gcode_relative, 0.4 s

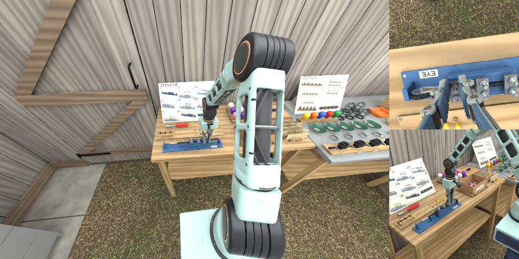R 508 -10 81, 1 0 -100, -11 99 0, 17. Base. Camera 0 126 725, 68 -8 -73, -12 -99 0

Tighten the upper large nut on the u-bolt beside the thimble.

G91 G1 X4.3 Y-5.7 Z0.2 A-0.4 B0.2 C44.5 S17.5
